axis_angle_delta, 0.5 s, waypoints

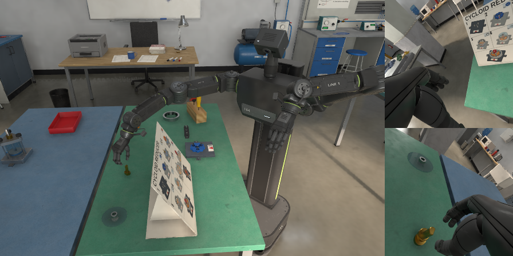R 725 -362 80, -1 1 -100, 100 9 0, 30, tips 13 18 105, 20 61 105, 5 61 106, -8 34 55, -18 33 50. L 472 247 329, 0 0 -100, -100 0 0, 81, tips 13 10 103, 18 -89 104, 3 -90 105, -11 -90 102, -24 -88 86. Base. Camera 1252 539 854, -64 -57 -51, -66 75 0

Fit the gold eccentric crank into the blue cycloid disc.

right position: -0.2 1.4 -1.9; rotation: -0.48 -0.84 0.24 0.1; gripper: 3.0; thumb: 0.0 0.0 0.0; index: 0.0 0.0 0.0; little: 0.1 0.0 0.0
left position: 0.0 0.0 0.0
base: 0.0 0.0 0.0
